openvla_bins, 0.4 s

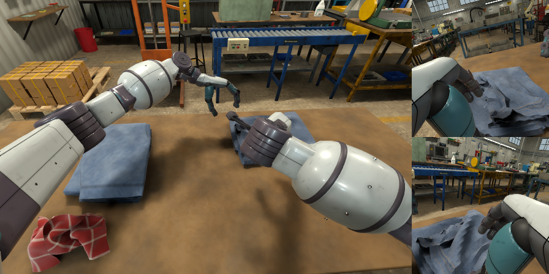R 192 -1 659, -4 33 94, 77 -59 24, 75, tips 21 10 153, 30 106 155, 6 106 155. L 82 -123 835, 35 86 37, -93 38 0, 75, tips 21 -10 153, 30 -106 154, 5 -106 154. Base. Head 24 41. Camera 595, 0 -75 -66

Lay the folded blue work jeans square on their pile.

120 126 137 131 137 136 161 128 128 128 128 128 128 128 128 128 133 129 132 131 134 133 162 128 128 128 128 128 128 128 128 128 128 128 128 128 128
